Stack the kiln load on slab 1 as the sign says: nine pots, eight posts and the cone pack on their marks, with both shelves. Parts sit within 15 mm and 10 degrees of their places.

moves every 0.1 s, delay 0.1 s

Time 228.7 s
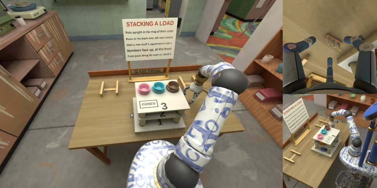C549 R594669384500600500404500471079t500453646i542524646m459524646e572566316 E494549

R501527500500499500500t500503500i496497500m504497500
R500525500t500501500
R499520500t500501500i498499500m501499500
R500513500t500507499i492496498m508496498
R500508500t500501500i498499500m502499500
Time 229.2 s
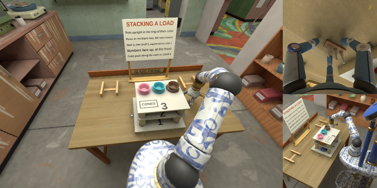C549 R594681384499600500405499470063t500461646i535520647m466519646e574572320 E494549

R500505500t500503500i496498500m504498500
Rt500499501i502501501m498501501
hold
hold
Rt500503500i498499500m502499500
Rt500509500i492496500m508496500
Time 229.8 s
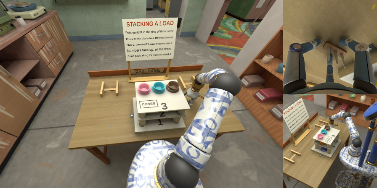C549 R595683384500600500405500470058t500463647i532518647m468518646e574573321 E494549

Rt500512500i490494500m510494500
Rt500512500i490494500m510494500
Rt500512500i490494500m510494500
Rt500502499i498499499m502499499
Rt500506498i493496497m507496497
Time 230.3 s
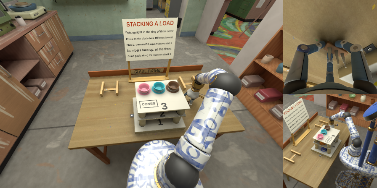C549 R595683384500600500405500470029t500478647i520512647m480512647e574573321 E494549

Rt500509495i488493494m512493494
R500498500t500512495i485492493m515491493
R500490500
R500480500
R500467500
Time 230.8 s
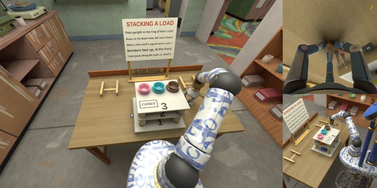C549 R595679384500600500405500470026t500480646i519511646m481511646e574571319 E494549

R499456499500501500500m514493494
R498448499
R496446498500501500500
R495446497499501500500
R494445496
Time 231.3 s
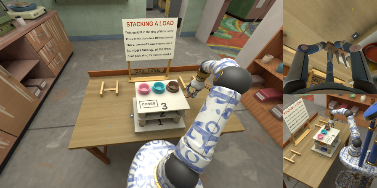C549 R593656384500600501404500471026t500480645i519511646m481511646e570562313 E494549

R492445495499501500500
R490446494500502500500
R485448492
R481450490500502501500
R476454487
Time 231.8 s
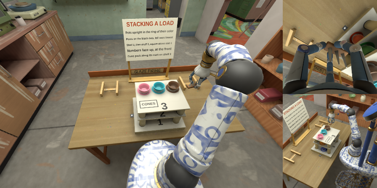C549 R587625380500600501403501474026t500480645i519511646m481511646e561549303 E494549

R469460483499502500500
R461471479499503500500
R455482476499503501500
R453491474499503501500
R452497473499503501500
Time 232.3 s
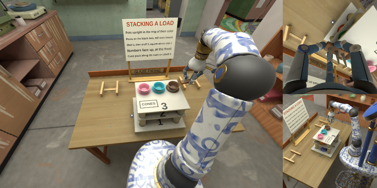C549 R569611370500600501402501478026t500480645i519511646m481511646e551541293 E494549

R451500474500503501500
R451500474500503500500
R451501473499503500500
R451503473499503501500
R451505474499503501500
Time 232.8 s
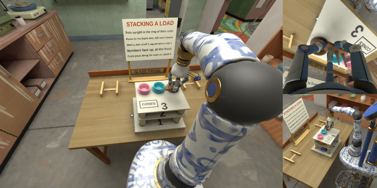C549 R541611355501600501401501484026t500480645i519511646m481511646e535534274 E494549

R452508474499503501500
R453512475499503501500
R456517476
R467521482500502501500
R478523488
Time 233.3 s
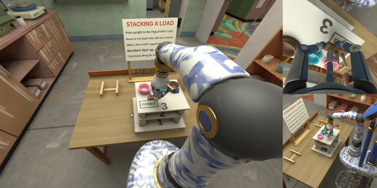C549 R518619342501600500401501489026t500480645i519511646m481511646e529533265 E494549

R489520494
R496516498
R499511500
R500507500
hold
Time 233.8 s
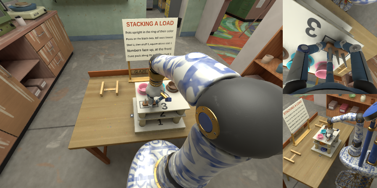C549 R515626341500600500401500489026t500480646i519511646m481511646e529533266 E494549

hold
Rt500507498i489495496m511494495
R500500500t500502499i496498499m504498499
R500499500t500499500i501500500m499500500
Rt500499500i501501500m499501500
R500498500t500498500i501501500m499501500
R500496500i502501500m498501500
R500490500t500494500i505503500m495503500
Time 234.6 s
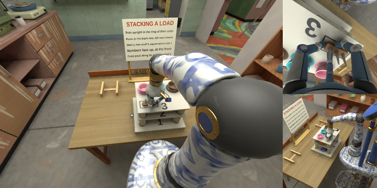C549 R515626341500600500401500489031t500478646i521512646m479512646e529533266 E494549

R499481500t500488500i510506500m490506500
R495470500t500483500i514509500m486508500
R488462499t500481500i516510500m484510500
R476462498t500481500i517510500m483510500
R464466497t500486500
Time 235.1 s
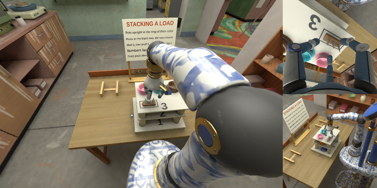C549 R511612340500600501401500489067t500458646i536521646m464521646e528533262 E494549

R455476497
R450485497
R447492497
R447496497
R451497497
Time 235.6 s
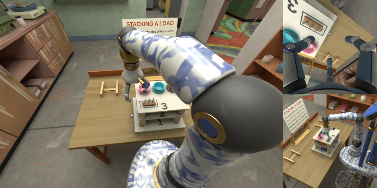C549 R487602339501600501401501489089t500447646i546526646m454526646e528533267 E494549

R456498497e501504531
R467499498
R478499499
R486499498
R492499499
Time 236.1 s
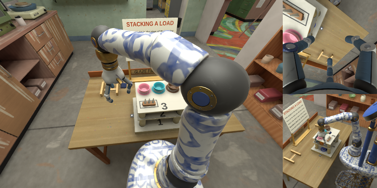C549 R468601337501600500401501489089t500447646i546526646m454526646e528536282 E494549

hold
hold
R500500500
hold
hold
